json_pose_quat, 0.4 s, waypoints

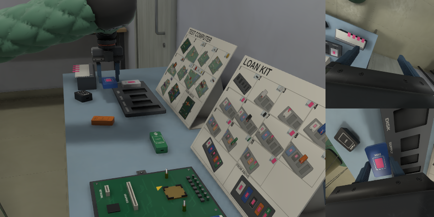R 651 -6 98, 0 0 -100, 99 -15 0, 53. L 532 519 358, 0 0 -100, 0 100 0, 110. Camera 323 -1234 466, 38 85 -36, 91 -41 0
{"right": {"position": [0.651, -0.006, 0.098], "rotation": [0.001, 0.760, 0.650, -0.001], "gripper": 0.053}, "left": {"position": [0.532, 0.519, 0.358], "rotation": [0.001, 0.000, -1.000, 0.000], "gripper": 0.110}}

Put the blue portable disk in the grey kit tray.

{"right": {"position": [0.713, 0.021, 0.097], "rotation": [-0.001, 0.511, 0.859, 0.000], "gripper": 0.044}}
